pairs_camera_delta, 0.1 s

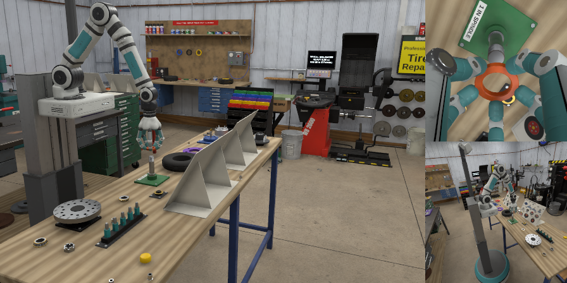R -299 24 1725, -1 96 27, 69 20 -70, 44, tips 0 -30 146, 29 -9 146, 18 24 146, -17 24 146, -27 -9 146. Base. Camera 670, 1 -96 -27

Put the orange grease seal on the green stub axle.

position x=+0 y=+2 z=+2 grip=-15 thumb thumb_x=+0 thumb_y=+7 thumb_z=-3 index index_x=-11 index_y=+3 index_z=-5 middle middle_x=-6 middle_y=-9 middle_z=-5 ring ring_x=+7 ring_y=-8 ring_z=-4 little little_x=+8 little_y=+3 little_z=-3
